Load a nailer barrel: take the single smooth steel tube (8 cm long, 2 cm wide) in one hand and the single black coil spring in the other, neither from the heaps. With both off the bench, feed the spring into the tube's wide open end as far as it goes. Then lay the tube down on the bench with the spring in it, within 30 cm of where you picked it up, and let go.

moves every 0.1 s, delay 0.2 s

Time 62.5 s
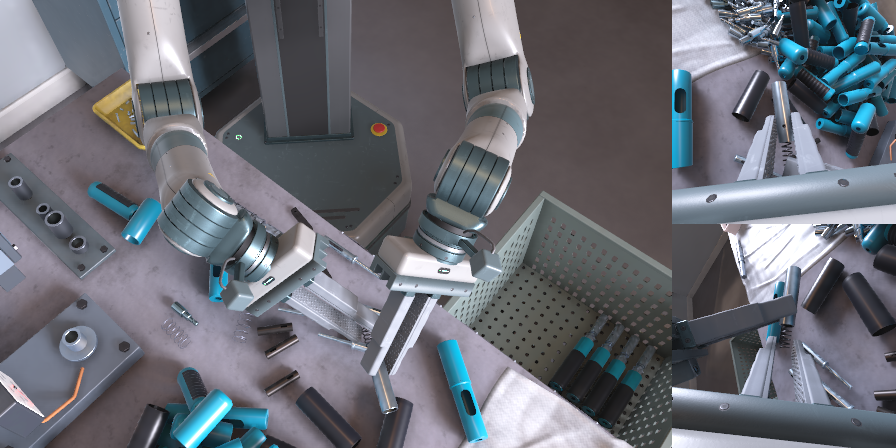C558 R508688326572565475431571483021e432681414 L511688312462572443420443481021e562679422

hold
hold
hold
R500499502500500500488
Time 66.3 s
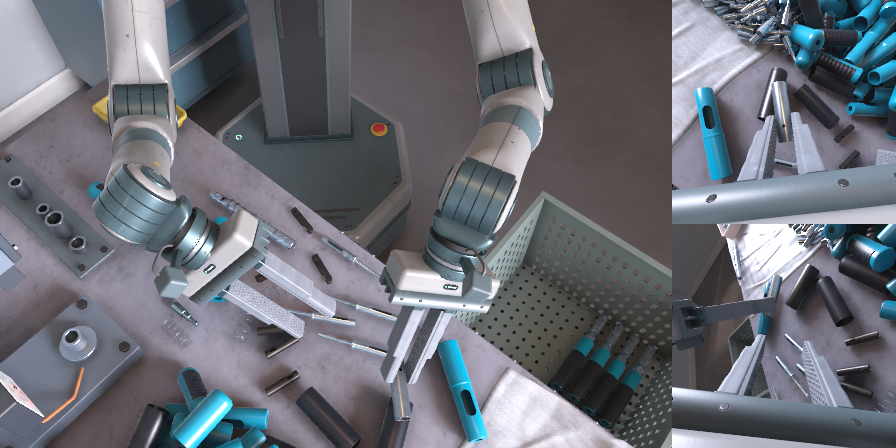C558 R492683327572565475431570483050e421682414 L518695311472583452406466495021e567671417

L522515497498515480500
L519520497498512483500
L515525498498509487500
L509527499498505492500
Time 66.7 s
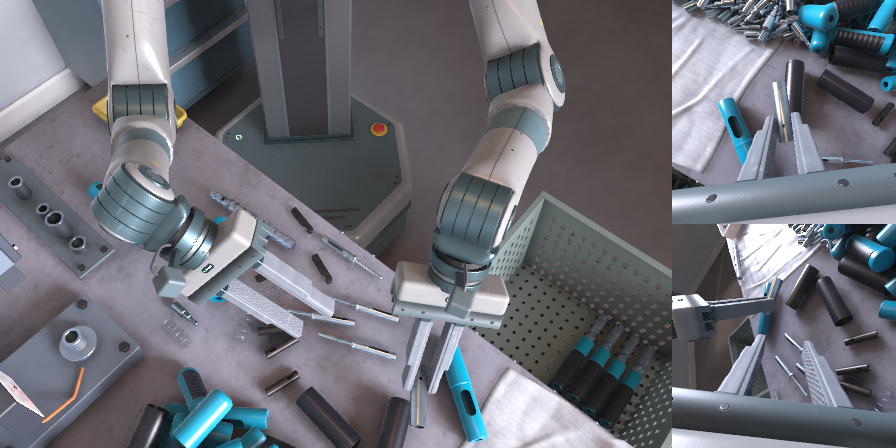C558 R491683327572565475431570483050e421682414 L525700310484588455401488512021e568667415

L504526500
L501521501
L500516501
L499510502
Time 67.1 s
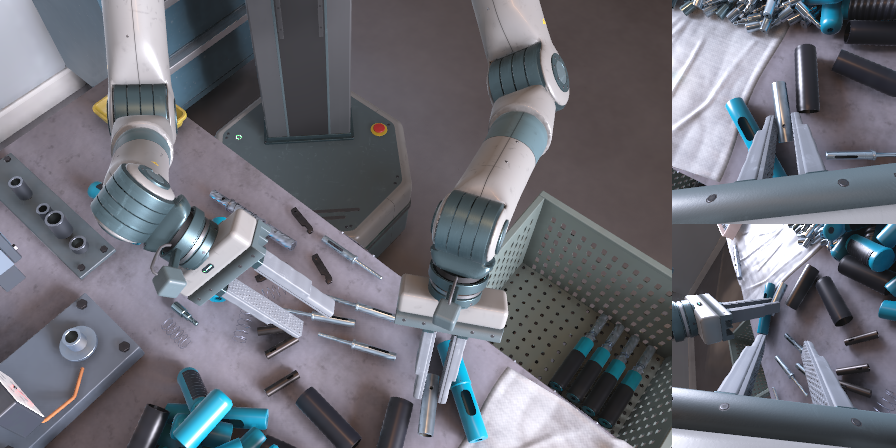C558 R491683327572565475431570483050e421682414 L529708309491589455402500520021e569667416

hold
hold
hold
hold
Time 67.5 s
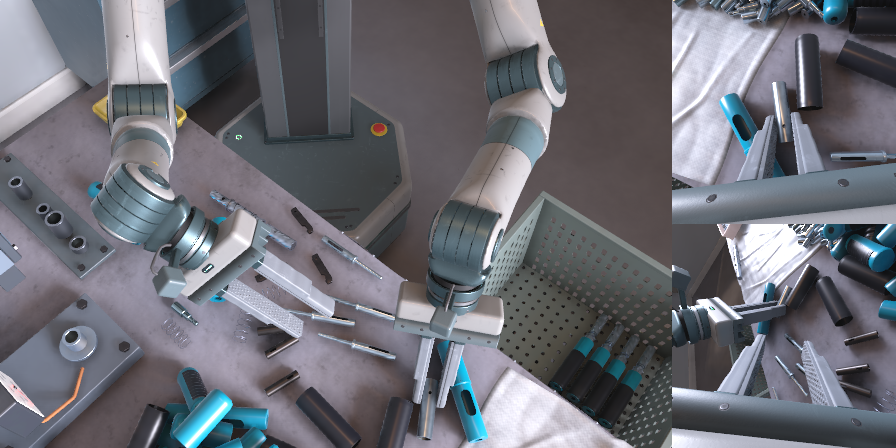C558 R491683327572565475431570483050e421682414 L529712309491588454402500520021e569669417

L500498501500500500510
hold
hold
hold
L500496502
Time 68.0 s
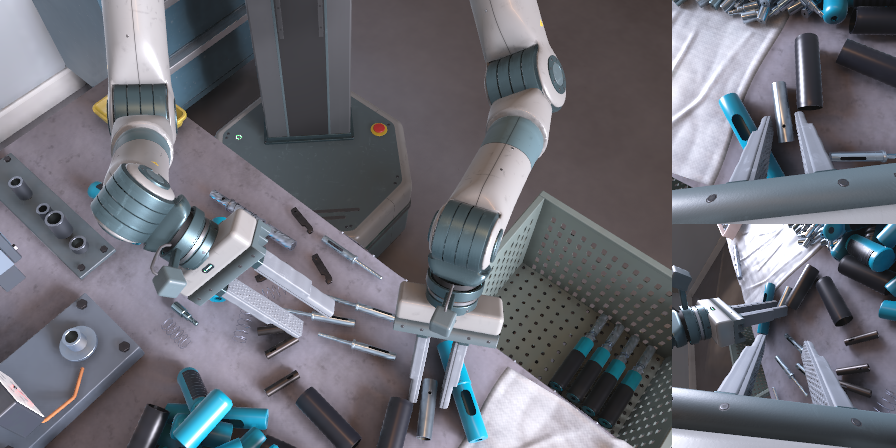C558 R491683327572565475431570483050e421682414 L529712309491588454402500520031e569669417

L500491505
L501480510
L503466518
L505455523500501500519
L506448527e516492502
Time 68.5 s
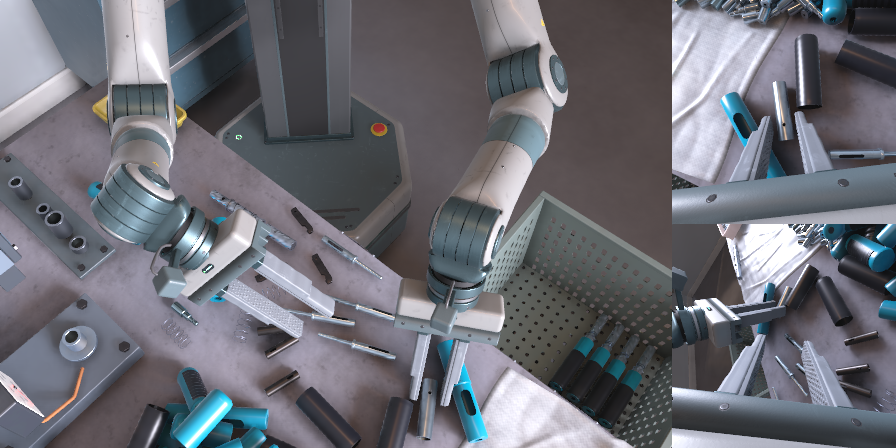C558 R491683327572565476431570483050e421682414 L529710310491588454402500520031e570669417

L505452525
L504462521
L502475514
L501486508
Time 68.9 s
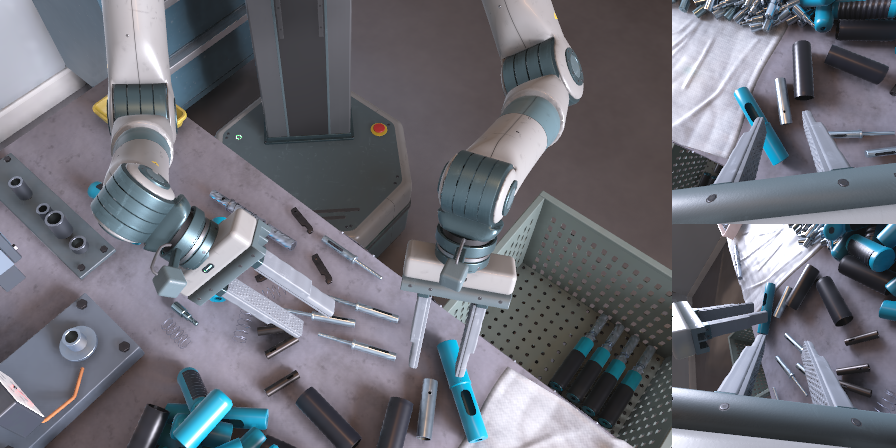C558 R491683327572565476431570483050e421682414 L531696317491588454402500520050e576667418

hold
hold
hold
hold
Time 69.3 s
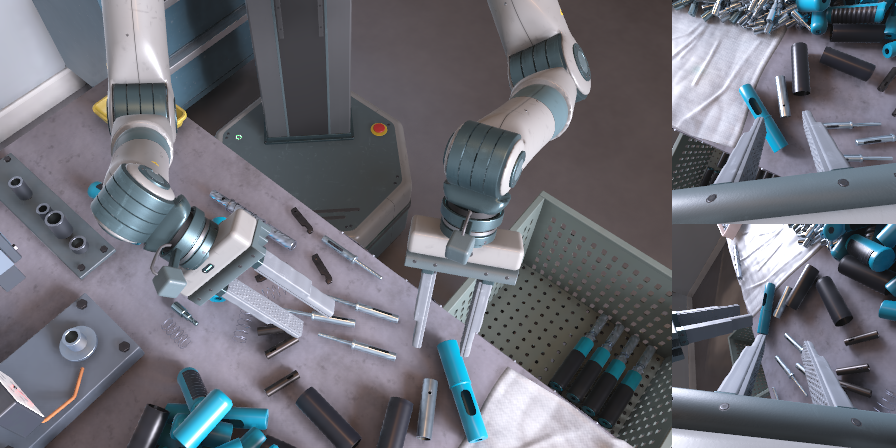C558 R491683327572565476431570483050e421682414 L532690321490588454402500521050e577666418

hold
hold
hold
hold
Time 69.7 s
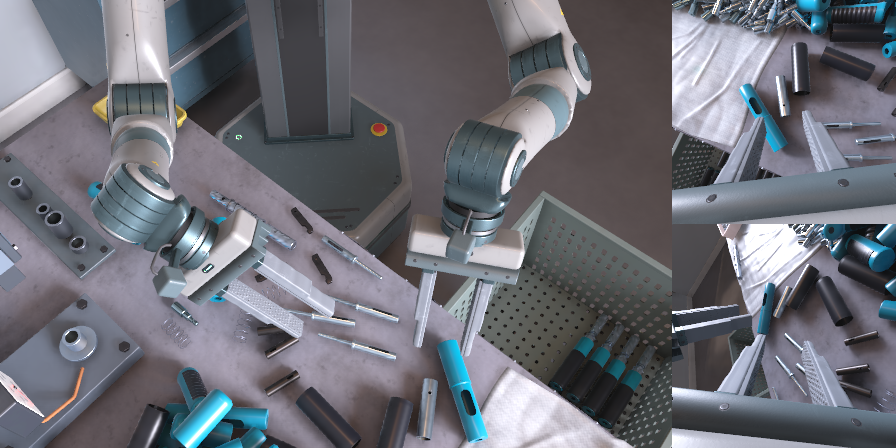C558 R491683327572565475431570483050e421682414 L532690321490588454402500521050e578666418

hold
hold
hold
hold
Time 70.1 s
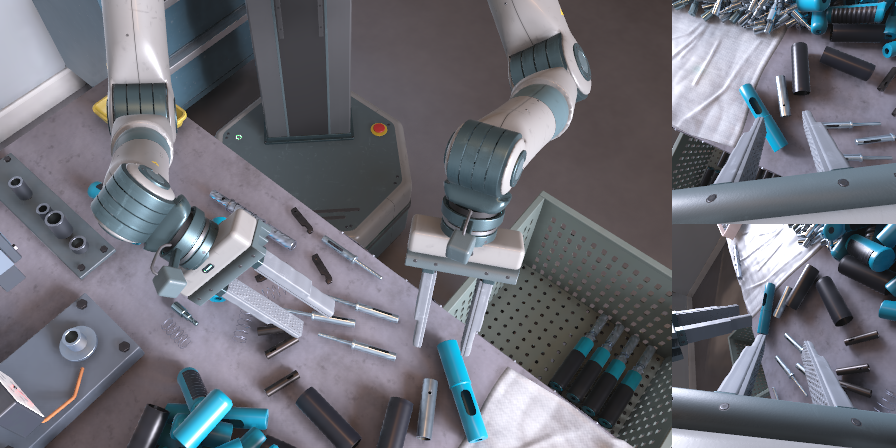C558 R491683327572565475431570483050e421682414 L532690321490588454402500521050e578666418

done
